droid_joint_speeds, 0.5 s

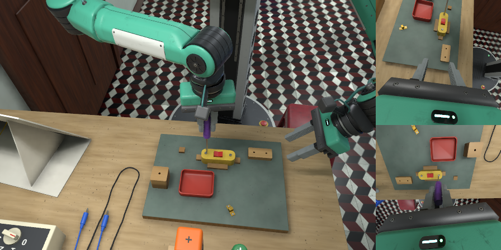R joints 73 5 -82 83 -108 94 55, 562 93 159, 0 0 -100, 36 -93 0, 16. L joints 9 42 -7 106 -100 85 -58, 519 293 102, 14 -65 -75, -98 -21 0, 48. Torso joints 703. Camera 993 222 700, -59 -24 -77, -33 94 -4

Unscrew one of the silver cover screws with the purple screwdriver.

[0.01, 0.01, -0.01, -0.02, 0.02, -0.02, -0.15, 1.00, 0.00, 0.00, 0.00, 0.00, 0.00, 0.00, 0.00, 0.56, 0.000]
